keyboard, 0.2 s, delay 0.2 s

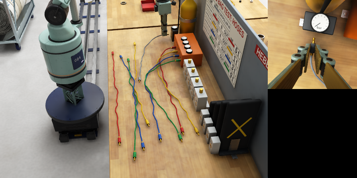R 168 1032 1819, 5 100 1, 13 0 -99, 13. Base. Camera 1895, -3 65 76, 100 4 0

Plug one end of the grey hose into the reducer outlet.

> s1 x13
